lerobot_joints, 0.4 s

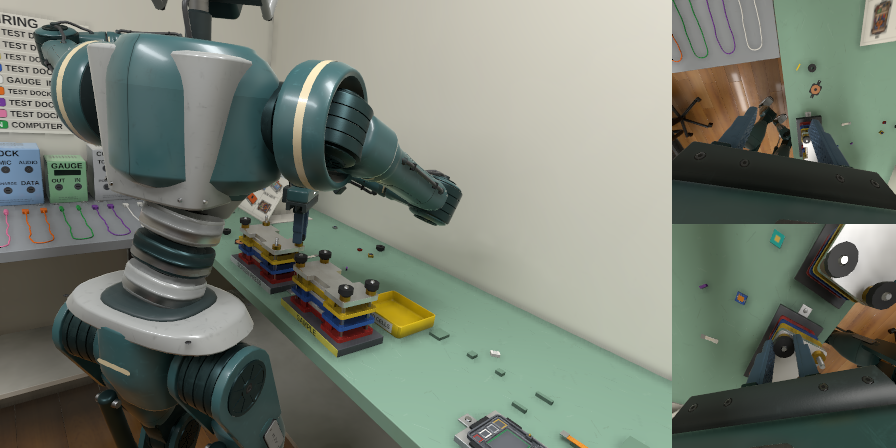R joints 62 26 -76 121 -111 103 168, 327 -50 942, 0 0 -100, -98 -21 0, 27. L joints 124 66 -109 112 107 -96 -96, 400 308 1128, 1 1 -100, 64 -77 0, 72. Torso joints 444. Base. Camera -527 -470 1269, 89 35 -29, 39 -91 11
{"right_j1.pos": 62.4, "right_j2.pos": 25.5, "right_j3.pos": -76.5, "right_j4.pos": 120.8, "right_j5.pos": -111.3, "right_j6.pos": 102.7, "right_j7.pos": 167.9, "right_grip.pos": 24, "left_j1.pos": 124.4, "left_j2.pos": 65.5, "left_j3.pos": -109.2, "left_j4.pos": 111.7, "left_j5.pos": 106.9, "left_j6.pos": -96.4, "left_j7.pos": -95.7, "left_grip.pos": 66, "t1.pos": 443.6, "forward.pos": 0.0, "left.pos": 0.0, "turn_left.pos": 0.0}

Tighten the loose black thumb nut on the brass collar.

{"right_j1.pos": 62.4, "right_j2.pos": 25.5, "right_j3.pos": -76.5, "right_j4.pos": 120.7, "right_j5.pos": -111.3, "right_j6.pos": 102.7, "right_j7.pos": 167.4, "right_grip.pos": 38, "left_j1.pos": 124.4, "left_j2.pos": 65.5, "left_j3.pos": -109.1, "left_j4.pos": 111.7, "left_j5.pos": 106.9, "left_j6.pos": -96.4, "left_j7.pos": -95.7, "left_grip.pos": 66, "t1.pos": 443.6, "forward.pos": 0.0, "left.pos": -0.1, "turn_left.pos": 0.0}
